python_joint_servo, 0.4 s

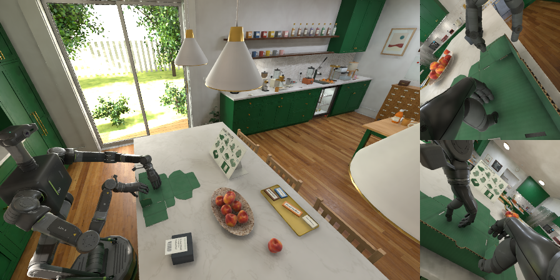R joints 46 26 -60 116 5 -88 61, 492 -61 94, 32 1 -95, 94 4 32, 61, tips 15 9 125, 21 86 125, 4 86 125, -12 86 122, -28 88 110. L joints 61 17 -57 60 79 -66 -44, 571 50 17, 0 0 -100, -30 95 0, 27, tips 15 -25 123, 21 -67 124, 4 -68 124, -12 -70 122, -28 -72 109. Torso joints 380. Base. Camera 658 -1024 1042, 29 80 -53, 94 -35 -1
right.servo_j([0.802, 0.450, -1.044, 2.032, 0.081, -1.527, 1.067])
right.gripper.move(0.061)
right.move_thumb(0.015, 0.009, 0.125)
right.move_index(0.021, 0.086, 0.125)
right.move_middle(0.004, 0.086, 0.125)
right.move_ring(-0.012, 0.086, 0.122)
right.move_little(-0.028, 0.088, 0.110)
left.servo_j([1.064, 0.304, -1.002, 1.047, 1.384, -1.149, -0.768])
left.gripper.move(0.027)
left.move_thumb(0.015, -0.025, 0.123)
left.move_index(0.021, -0.067, 0.124)
left.move_middle(0.004, -0.068, 0.124)
left.move_ring(-0.012, -0.070, 0.122)
left.move_little(-0.028, -0.072, 0.109)
torso.move(0.380)
base.move(0.000, 0.000, 0.000)

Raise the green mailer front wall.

right.servo_j([0.859, 0.541, -0.893, 1.811, 0.388, -1.275, 0.920])
right.gripper.move(0.063)
right.move_thumb(0.015, 0.008, 0.125)
left.servo_j([1.044, 0.301, -1.004, 1.032, 1.385, -1.133, -0.788])
left.gripper.move(0.012)
left.move_thumb(0.016, -0.032, 0.122)
left.move_index(0.021, -0.065, 0.124)
left.move_middle(0.004, -0.067, 0.124)
left.move_little(-0.028, -0.073, 0.109)
